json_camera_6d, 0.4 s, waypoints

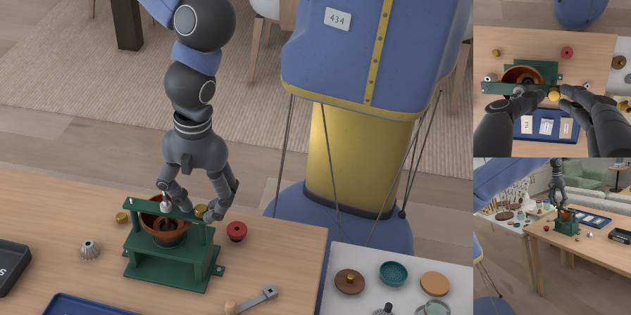R -68 86 1011, 1 74 67, 97 17 -19, 25, tips 0 -24 176, 15 23 178, -15 23 178. Camera 925, 0 -74 -67
{"arm": {"position": [-0.068, 0.086, 1.011], "rotation": [0.254, -0.646, 0.720, 0.967, 0.165, -0.193], "gripper": 0.025, "thumb": [0.000, -0.024, 0.176], "index": [0.015, 0.023, 0.178], "middle": [-0.015, 0.023, 0.178]}}

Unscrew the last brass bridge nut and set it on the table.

{"arm": {"position": [-0.066, 0.084, 1.013], "rotation": [0.857, -0.349, 0.379, 0.516, 0.571, -0.639], "gripper": 0.025, "thumb": [0.000, -0.025, 0.176], "index": [0.015, 0.023, 0.178], "middle": [-0.015, 0.022, 0.178]}}
